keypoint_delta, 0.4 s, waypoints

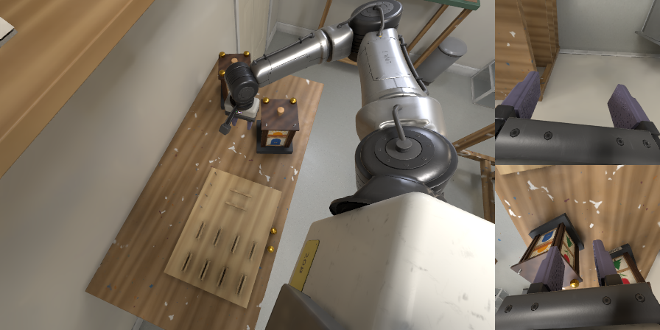R -16 563 381, 0 100 0, -96 0 30, 42. L -346 570 -460, 0 100 0, -46 0 -89, 94. Base. Head -62 68. Camera 857, 0 93 37, 100 0 0

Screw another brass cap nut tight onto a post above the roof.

R486549384504500527500501470 L500500500 B500500500
